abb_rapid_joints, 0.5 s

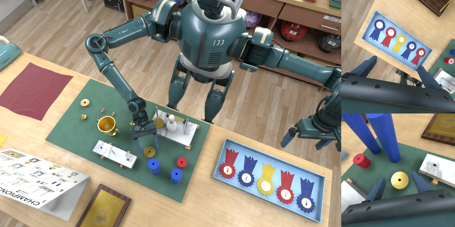R joints 91 38 -113 103 -132 30 51, 551 -66 60, 55 47 -69, 65 -76 0, 70. L joints 116 84 -84 104 -87 111 -140, 382 462 295, 20 7 -98, 34 -94 1, 110. Torso joints 405. Base. Camera 771 136 984, -41 -18 -90, -41 91 1
T_ROB_R: MoveAbsJ [91.4,38.5,-113.5,103.2,-131.5,29.7,51.2], vmax, fine, tool0;
T_ROB_R: g_MoveTo 69.7;
T_ROB_L: MoveAbsJ [116.0,83.9,-84.1,104.4,-86.9,110.5,-140.0], vmax, fine, tool0;
T_ROB_L: g_MoveTo 110.0;
Set_torso [405.5];
Set_base [0.0,0.0,0.0];

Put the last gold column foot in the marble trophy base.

T_ROB_R: MoveAbsJ [87.1,36.5,-113.6,99.5,-136.8,27.7,54.0], vmax, fine, tool0;
T_ROB_L: MoveAbsJ [115.9,83.9,-84.1,104.5,-87.0,110.4,-140.0], vmax, fine, tool0;
Set_base [0.1,0.0,0.0];
